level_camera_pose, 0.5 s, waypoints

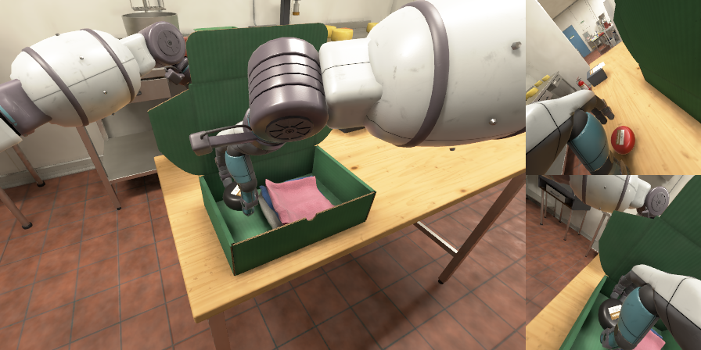R -45 318 367, 0 100 0, -43 0 90, 63, tips 21 15 153, 30 99 154, 6 98 154. L -104 333 631, 0 100 0, -90 0 -44, 95, tips 21 0 153, 30 -115 154, 6 -115 154. Base. Head 0 37. Camera 412, 0 60 80, 100 0 0
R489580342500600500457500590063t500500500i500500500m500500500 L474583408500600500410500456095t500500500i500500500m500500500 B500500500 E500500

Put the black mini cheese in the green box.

R488590343499600500457499590048t501510499i500495500m500495499 L477591409500600501410500456094t500499500m500501500
